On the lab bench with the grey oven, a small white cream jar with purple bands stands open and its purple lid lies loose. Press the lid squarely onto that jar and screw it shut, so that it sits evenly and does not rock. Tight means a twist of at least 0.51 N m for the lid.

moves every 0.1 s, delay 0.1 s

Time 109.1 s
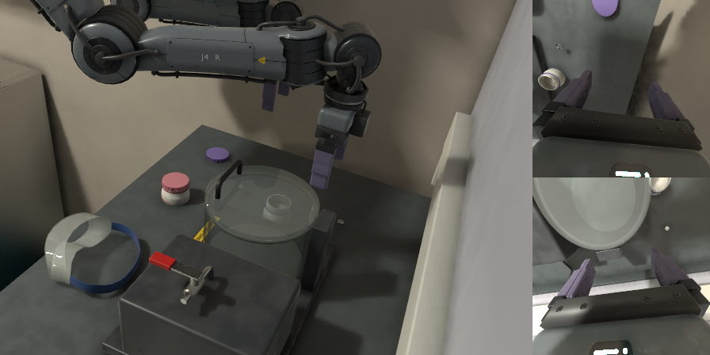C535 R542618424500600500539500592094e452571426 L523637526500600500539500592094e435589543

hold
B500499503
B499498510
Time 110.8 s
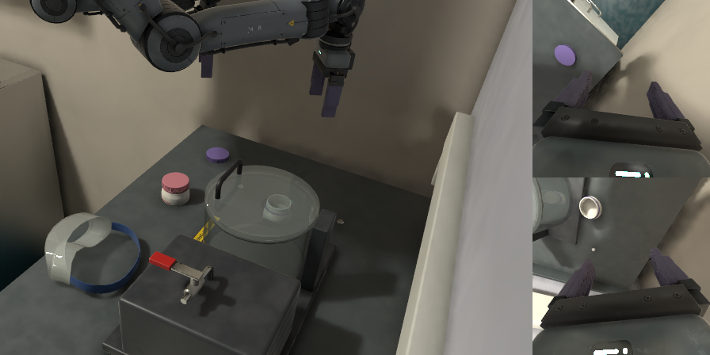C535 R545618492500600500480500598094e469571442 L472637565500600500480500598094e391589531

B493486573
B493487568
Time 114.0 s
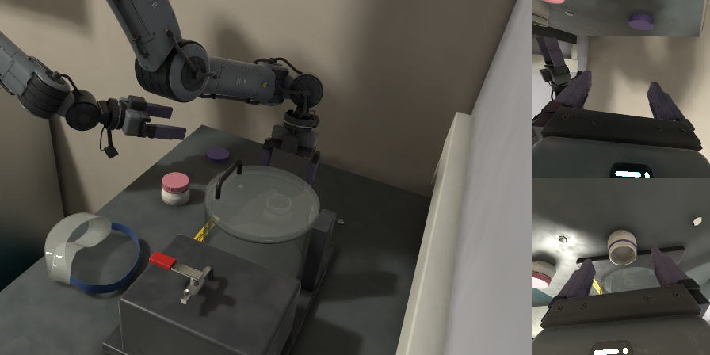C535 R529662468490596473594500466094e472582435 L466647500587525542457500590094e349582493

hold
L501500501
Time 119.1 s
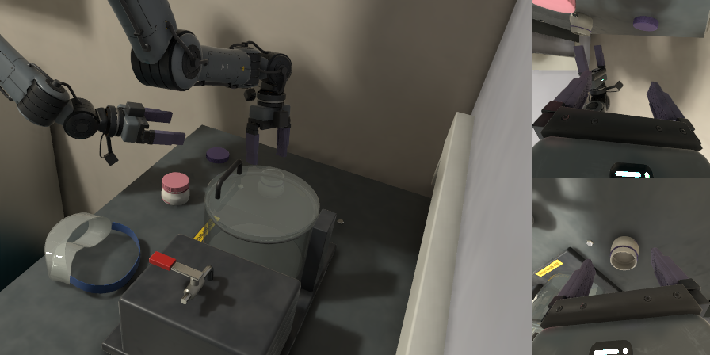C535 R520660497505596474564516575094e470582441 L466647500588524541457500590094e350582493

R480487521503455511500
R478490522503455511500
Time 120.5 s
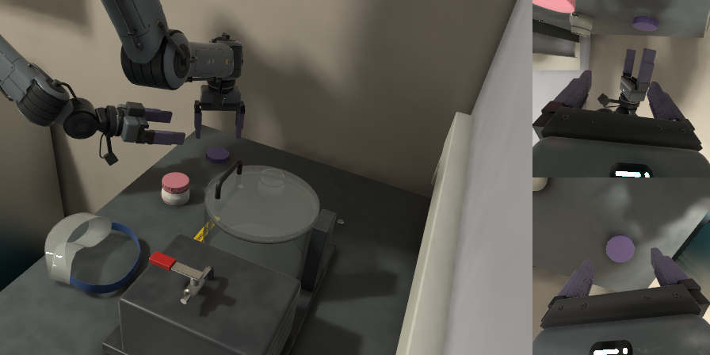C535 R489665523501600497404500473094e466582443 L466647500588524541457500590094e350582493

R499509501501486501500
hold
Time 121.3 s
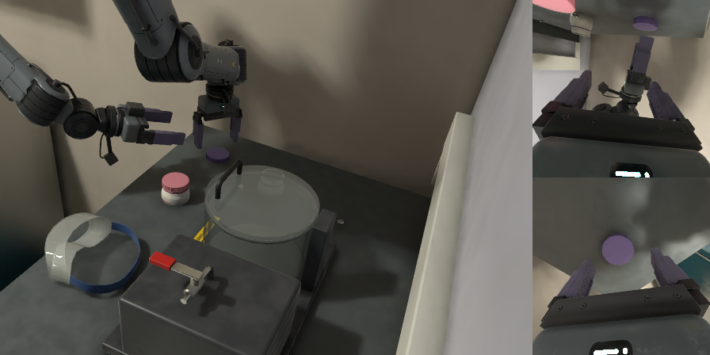C535 R488671523500600499414499449094e470579445 L466647500588524541457500590094e350582493

R503517500
R501514500
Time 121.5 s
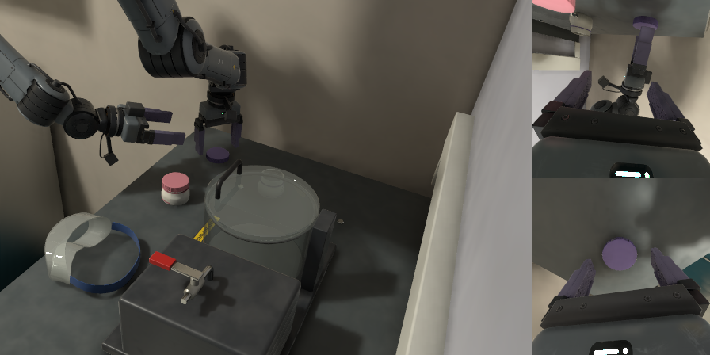C535 R489675523500600499414499448087e471578448 L466647500588524541457500590094e350582493

R500510500501500499460
R500506500501500499460
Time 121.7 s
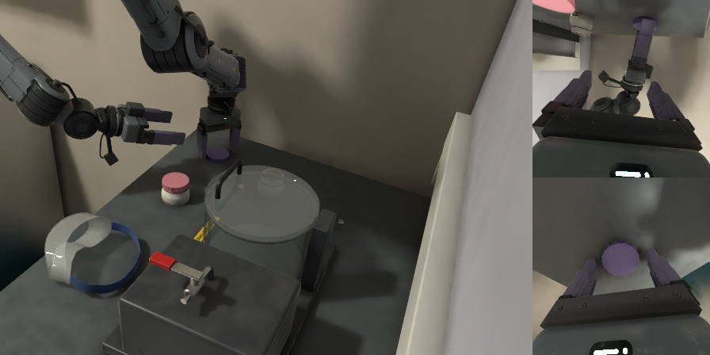C535 R489678523500600499414499448082e472577450 L466647500588524541457500590094e350582493

R500504499500500500460
R500502500500500500490
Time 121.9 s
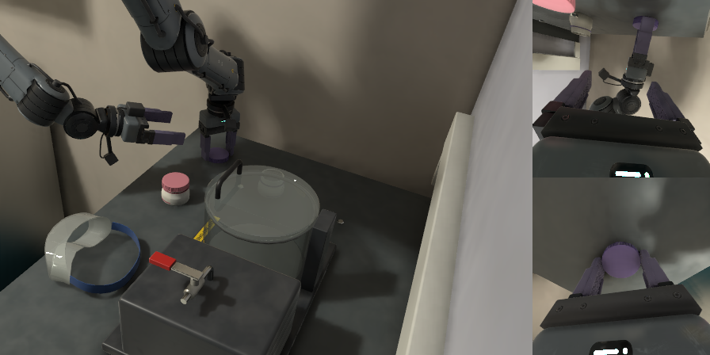C535 R489680523500600500414500448061e471577450 L466647500588524541457500590094e350582493

R500502500500500500490
R500502499500500500490
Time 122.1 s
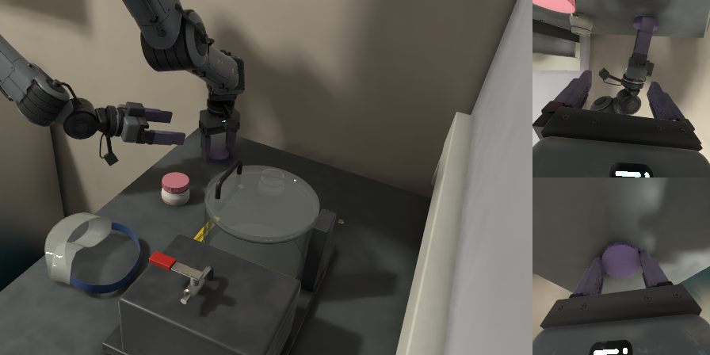C535 R489680523500600500414500448060e471577451 L466647500588524541457500590094e350582493

hold
hold
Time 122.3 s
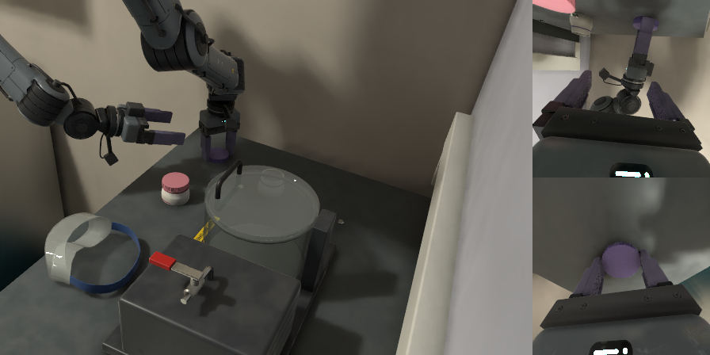C535 R489680523500600500414500448060e471577451 L466647500588524541457500590094e350582493

hold
hold
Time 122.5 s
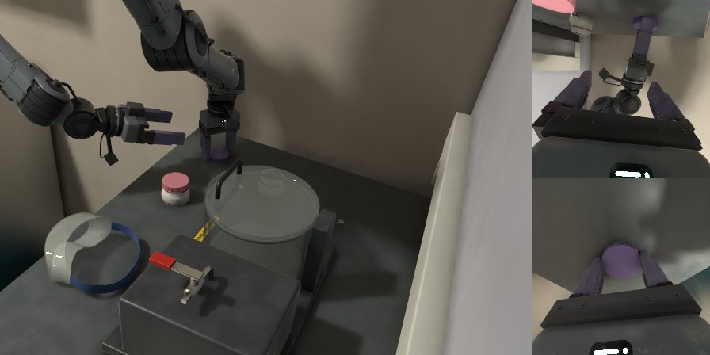C535 R489680523500600500414500448060e472577451 L466647500588524541457500590094e350582493

R500492499500494500500
R502480497500487500500
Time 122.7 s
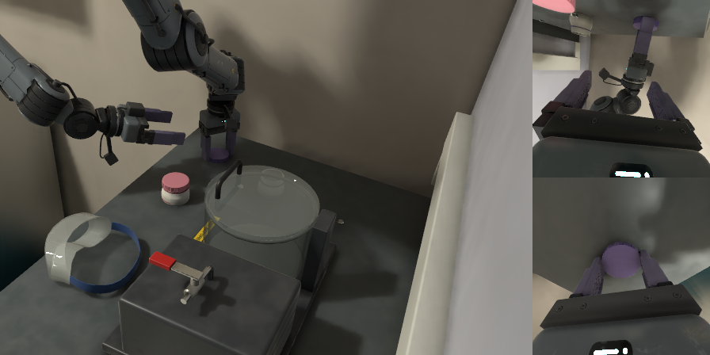C535 R489680523500600500414500448060e472577451 L466647500588524541457500590094e350582493

R508470492500475500500
R515465486500464501500
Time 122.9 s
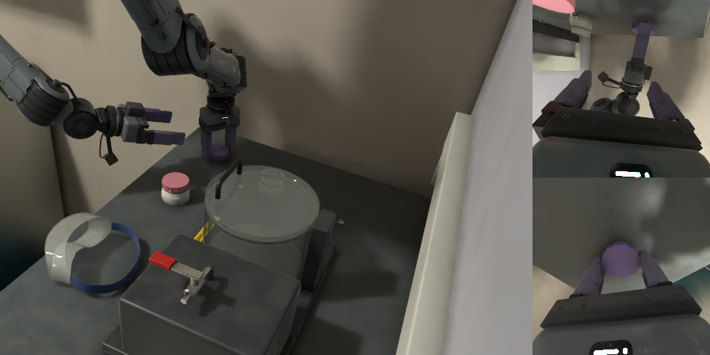C535 R490675523501600500420501440060e473578447 L466647500588524541457500590094e350582493

R522468478499459500500
R528474473499459500500
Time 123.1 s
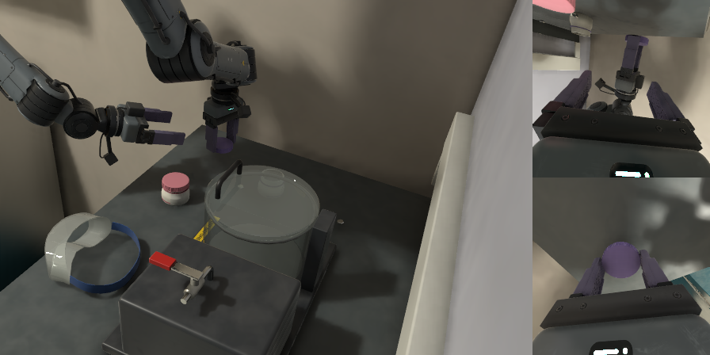C535 R493668520500600501438501421060e476578443 L466647500588524541457500590094e350582493

R532482469499459501500
R535488466499458501500
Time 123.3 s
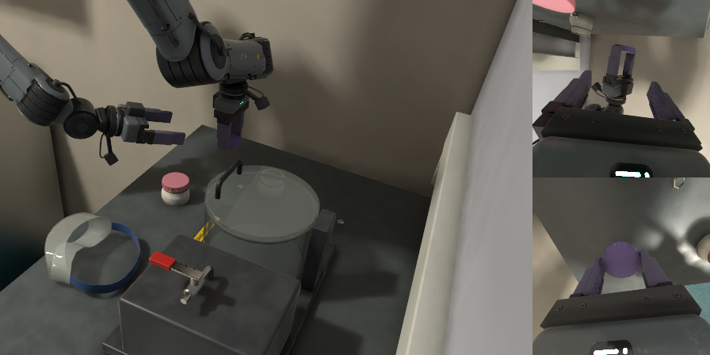C535 R498662514501600501465501406060e482577438 L466647500588524541457500590094e350582493

R535494465499458500500
R534499466500459500500
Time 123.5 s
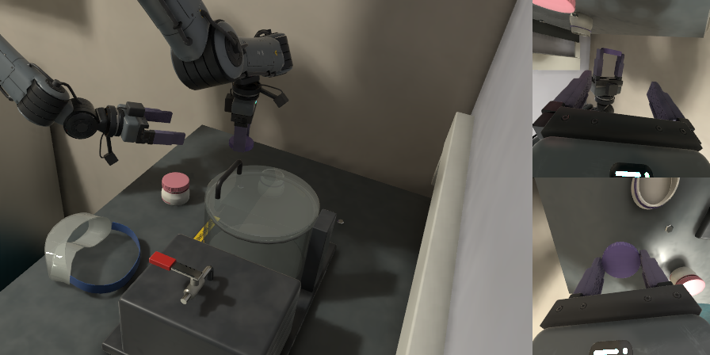C535 R506659507500600500497500400060e489575434 L466647500588524541457500590094e350582493

R531502469500459501500
R527504473500461500500
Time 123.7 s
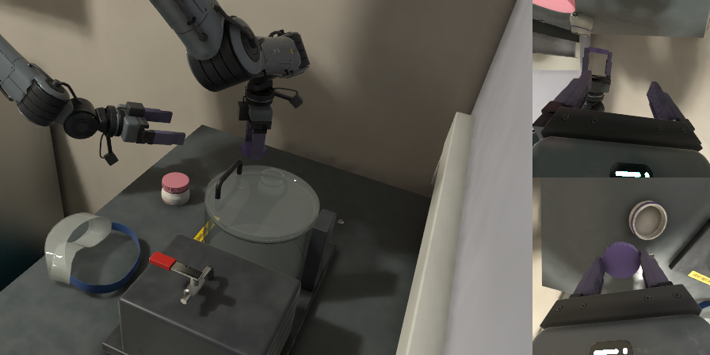C535 R514659500500600500528500404060e495571429 L466647500588524541457500590094e350582493

R522505479500471500500
R516505484500482500500
